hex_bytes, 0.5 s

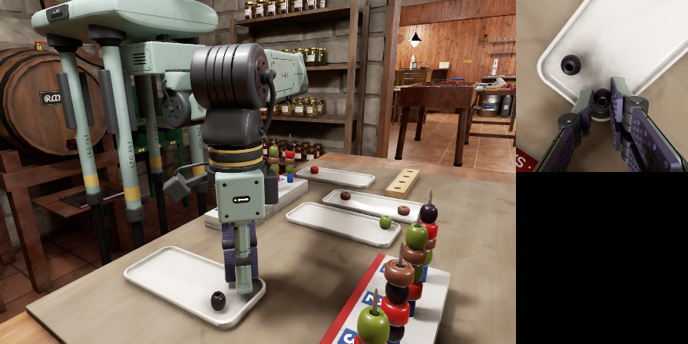R -28 248 362, 0 100 0, -16 0 99, 16. Base. Camera 291, -1 29 96, 100 3 0

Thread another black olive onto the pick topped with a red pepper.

78B9D34DE800800800E2A800800800
